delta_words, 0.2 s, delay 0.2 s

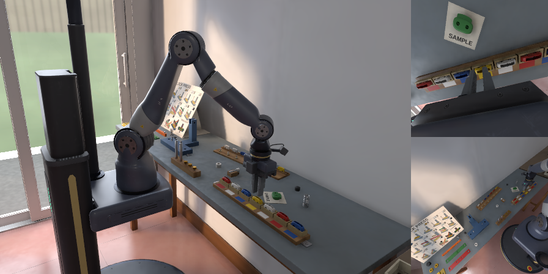R 183 508 939, 0 100 0, 55 0 -83, 16. Base. Camera 570, 1 32 95, 100 -2 0

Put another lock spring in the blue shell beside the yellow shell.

R left 7 up 10 away 101 ccw 2 B500500500
